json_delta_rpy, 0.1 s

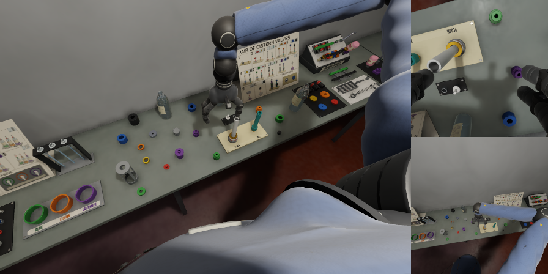R 610 -293 218, 1 -3 -100, 22 98 -3, 113, tips 0 -71 177, 15 64 178, -15 63 178. Base. Head -21 57. Camera 122 -34 886, 51 -19 -84, -36 -93 0

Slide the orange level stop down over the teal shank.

{"arm": {"position": {"x": 4.2, "y": 17.0, "z": -2.8}, "grip": 0.62, "thumb": {"thumb_x": 0.0, "thumb_y": 2.6, "thumb_z": -0.5}, "index": {"index_x": 0.0, "index_y": -3.3, "index_z": 0.0}, "middle": {"middle_x": 0.0, "middle_y": -3.8, "middle_z": 0.0}}}
